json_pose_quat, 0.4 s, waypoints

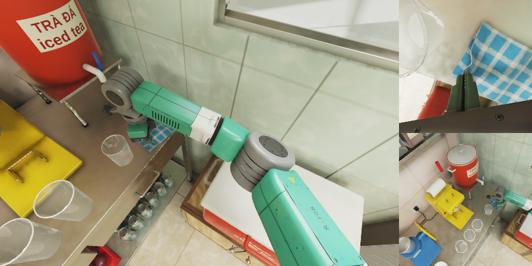R 552 -246 819, 0 0 -100, 60 -80 0, 2. Base. Camera 237 -61 1325, 29 -48 -83, -85 -52 0
{"arm": {"position": [0.552, -0.246, 0.819], "rotation": [0.001, 0.948, 0.317, -0.001], "gripper": 0.002}, "base": [0.000, 0.000, 0.000]}

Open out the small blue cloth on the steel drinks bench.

{"arm": {"position": [0.580, -0.247, 0.860], "rotation": [0.008, 0.859, 0.511, 0.005]}}
